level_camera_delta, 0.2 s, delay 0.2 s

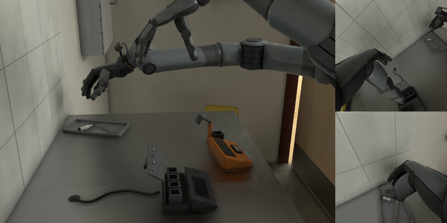R -253 356 1115, -46 76 -47, -72 -1 69, 22, tips 17 27 124, 25 67 124, 6 66 125, -13 41 66. L -1 169 812, 0 100 0, 100 0 5, 96, tips 17 13 122, 29 -106 123, 6 -107 125, -18 -107 121. Camera 481, 0 35 94, 100 1 0

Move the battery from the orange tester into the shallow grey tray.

R521473497499499500501t500500500i500500500m500500500r500500499 L500500500
